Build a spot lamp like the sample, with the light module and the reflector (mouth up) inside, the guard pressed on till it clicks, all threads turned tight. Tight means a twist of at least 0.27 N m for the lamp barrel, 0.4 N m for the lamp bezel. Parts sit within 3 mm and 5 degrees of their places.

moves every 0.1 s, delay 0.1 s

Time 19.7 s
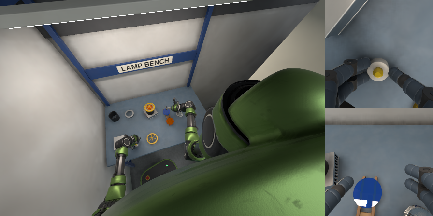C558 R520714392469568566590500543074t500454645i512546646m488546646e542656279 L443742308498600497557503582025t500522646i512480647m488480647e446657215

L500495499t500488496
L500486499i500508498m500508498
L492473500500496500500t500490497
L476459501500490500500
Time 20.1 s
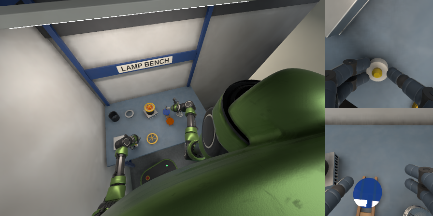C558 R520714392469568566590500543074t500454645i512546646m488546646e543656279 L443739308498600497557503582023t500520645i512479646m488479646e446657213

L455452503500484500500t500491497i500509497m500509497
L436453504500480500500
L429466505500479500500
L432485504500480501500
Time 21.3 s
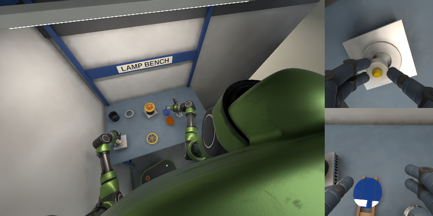C558 R520714392469568566590500543074t500454645i512546646m488546646e542656279 L409727311499600497521503598023t500520645i512480646m488480646e444657219

L500500500
L499501502
L498502504
L498503504
L498504503
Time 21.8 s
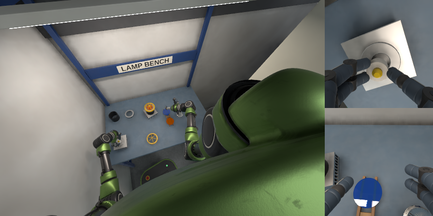C558 R520714392469568566590500543074t500454645i512546646m488546646e543656279 L409728312499600497521503598023t500520645i512480646m488480646e444657221

L499506501
L500507499
L500507499
L500506499
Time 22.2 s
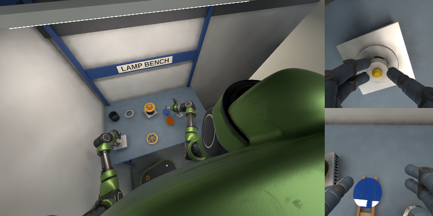C558 R520714392469568566590500543074t500454645i512546646m488546646e543656279 L408730313499600497521503598023t500520645i512480646m488480646e443657222

L500505499
L500504499
L500503499
L500503499
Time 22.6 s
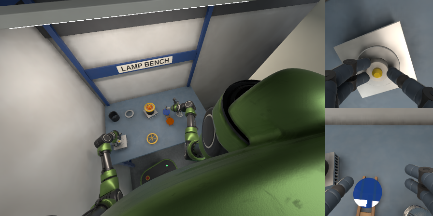C558 R520714392469568566590500543074t500454645i512546646m488546646e543656279 L408732313499600497521503598023t500520645i512480646m488480646e443657222

L500503499
L500499499
hold
hold
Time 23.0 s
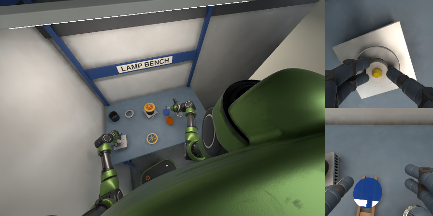C558 R520714392469568566590500543074t500454645i512546646m488546646e542656279 L408732313499600497521503598023t500520645i512479646m488480646e443657222

hold
hold
hold
hold
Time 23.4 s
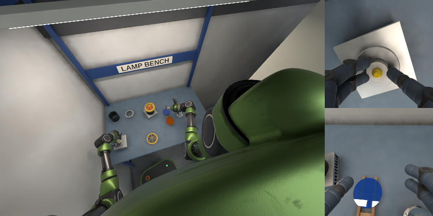C558 R520714392469568566590500543074t500454645i512546646m488546646e543656279 L408732313499600497521503598023t500520645i512480646m488480646e443657222

hold
R500498499e500506499 Le500506500
Re500512498 Le500512499
Re500518497 L500499499e501518498
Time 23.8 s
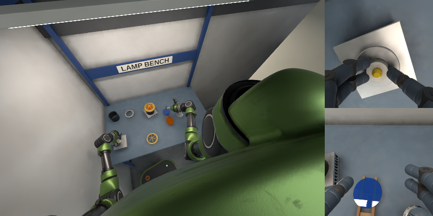C558 R520712392469568566590500543074t500454645i512546646m488546646e543656278 L408730313499600497521503598023t500520645i512480646m488480646e443657222

Re500519497 Lt500492498e501519498
R500500499e500518498 Le501518499
Re500515498 L500500499e500514500
Le500509500
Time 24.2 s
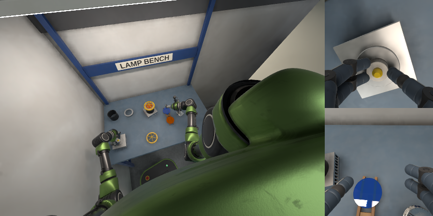C558 R520706392469568566590500543074t500454645i512546646m488546646e542657277 L408724313499600497521503598023t500520645i512480646m488480646e444657221

hold
hold
hold
R516504494499505500500 L500500499t500494498i500506498m500506498
R534509490497511499500 L500499499t500499500i500501500m500501500
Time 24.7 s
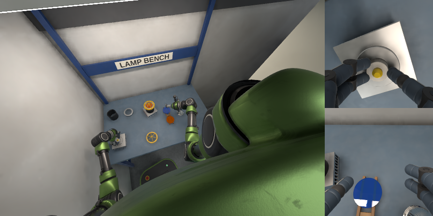C558 R520705392469568566590500543074t500454645i512546646m488546646e542657277 L408723313499600497521503598023t500520645i512480646m488480646e444657221

R556519484496517499500 L500498499t500501500i500499500m500499500
R564525482497519499500 L500496499t500503500i500498500m500498500
R553527484498516499500 L500489499t500503500i500496500m500496500
R533521490499511499500 L501481500501501500500t500506500i500494500m500494500
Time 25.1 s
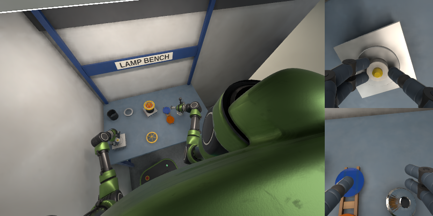C558 R538712387482571568597501525075t500454645i512546646m488546646e542657271 L408722313499600497521503598028t500523645i512478646m488478646e444657221

R514513495499506499500 L506473503507508503500t500514500i500486500m500486500
L512470506515516508500t500521500i500480500m500480500
L519472509522526514500t500526500i500474500m500474500
L524477510527533519500t500525500i500475500m500475500
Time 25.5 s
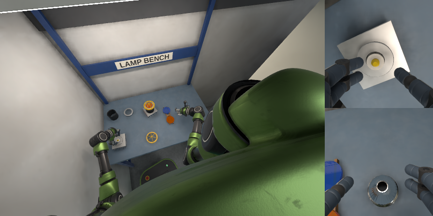C558 R544717385487572568598500518075t500454645i512546646m488546646e541657270 L411714315494600508533495594059t500539646i512463647m488463647e447657214

L527483510527538523500
L527488509526539525500
L526491508522537526500
L525493507518534526500
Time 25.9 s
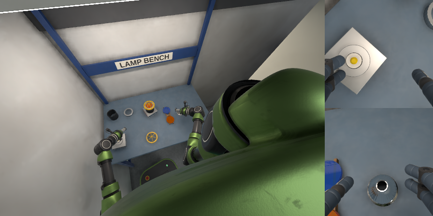C558 R544717385488572568598500518075t500454645i512546646m488546646e541657271 L419707320480588544573484567100t500559646i512442647m488442647e451655203

L521495506514528524500i500499500m500499500
L517497504511522519500
L510498502507513512500
hold
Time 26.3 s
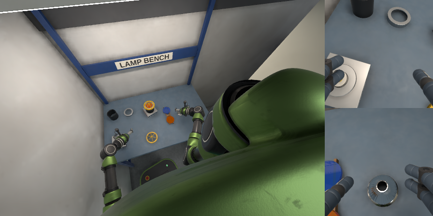C558 R544717385488572568598500518075t500454645i512546646m488546646e541657271 L426706322476572565593498538101t500560646i512441647m488441647e452655198

hold
hold
R501510498
R502521497501500500500
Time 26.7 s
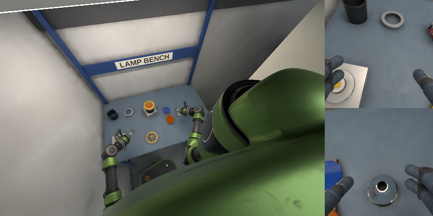C558 R544717385488572568598500518075t500454645i512546646m488546646e541657271 L427705322475570567594500535101t500560646i512441647m488441647e452654198

R502532496
R502535496
R501531497
R501523498
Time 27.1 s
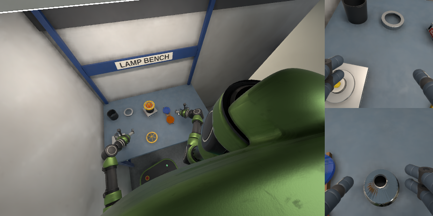C558 R545728384488572569598500518075t500454645i512546646m488546646e542657274 L427705322475571566594500535101t500560646i512441647m488441647e452654198

R500512499
hold
hold
hold
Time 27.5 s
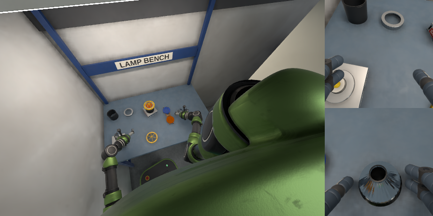C558 R545732384488572569598500518075t500454645i512546646m488546646e543657275 L427705322475571566594500535101t500560646i512441647m488441647e452654198

R500499498t500504500i500496500m500496500 L504498502504500490500
Rt500505500i500495500m500495500 L509495506510500479500
Rt500505500i500495500m500495500 L517490513516499465500
Rt500505500i500495500m500495500 L523486518519499456500
